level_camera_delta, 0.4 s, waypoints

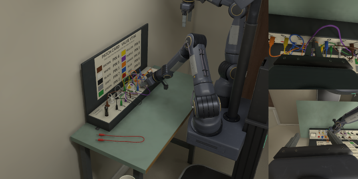R 320 647 1793, 0 100 -1, -42 0 -91, 100. L 53 1028 1689, -65 65 40, -52 0 -85, 11. Base. Camera 1110, 0 53 85, 100 0 0

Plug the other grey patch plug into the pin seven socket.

R500500500 L501519499500500499489 B500500500
